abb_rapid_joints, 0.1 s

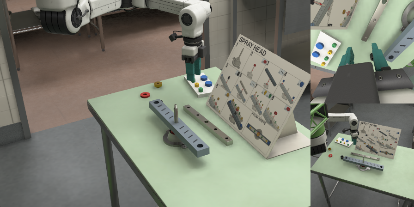R joints -43 85 96 102 -84 -85 -8, 768 -74 155, 0 0 -100, -79 -61 0, 46. Torso joints 495. Base. Camera -1 -1540 935, 34 81 -47, 91 -41 -6
MoveAbsJ [-42.6,85.4,96.1,102.0,-84.3,-85.2,-7.6], vmax, fine, tool0;
g_MoveTo 45.9;
Set_torso [494.8];
Set_base [0.0,0.0,0.0];

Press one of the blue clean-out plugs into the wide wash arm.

MoveAbsJ [-44.4,85.7,96.4,94.6,-85.1,-84.2,-7.5], vmax, fine, tool0;
Set_torso [491.8];
Set_base [0.1,0.1,0.0];
